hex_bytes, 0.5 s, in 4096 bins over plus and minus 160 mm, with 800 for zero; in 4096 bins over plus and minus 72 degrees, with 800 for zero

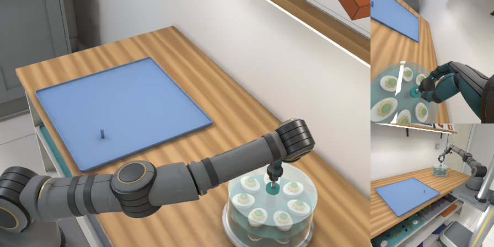R 211 828 832, 0 100 0, 13 0 99, 30, tips 13 18 104, 20 60 105, 6 60 105. Base. Camera 1021, 0 64 77, 100 0 0

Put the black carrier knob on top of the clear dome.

802806806800800800D01800800800800800800800800800800800800
